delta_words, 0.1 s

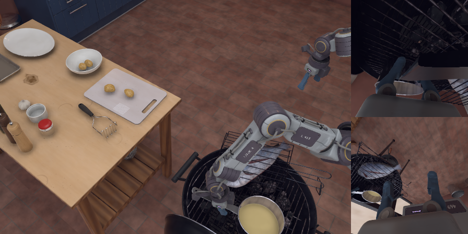R 510 805 857, 0 100 0, 85 0 52, 72. L 176 1058 466, 26 96 -9, 31 0 95, 17. Base. Camera 1908, 0 76 65, 100 0 0

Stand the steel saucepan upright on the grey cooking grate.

R right 0 L down 3 near 1 tipright 1 close 17
